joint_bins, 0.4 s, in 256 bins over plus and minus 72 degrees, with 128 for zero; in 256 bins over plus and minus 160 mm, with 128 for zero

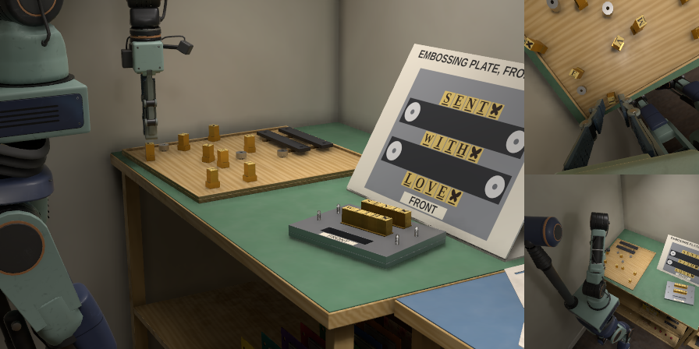R joints -14 34 26 129 -37 25 -95, 319 220 80, -1 -1 -100, -26 -97 1, 32. Torso joints 412. Base. Camera -292 -1476 498, 44 85 -28, 89 -46 -2

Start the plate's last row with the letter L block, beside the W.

126 131 125 128 125 126 129 60 128 128 128 128
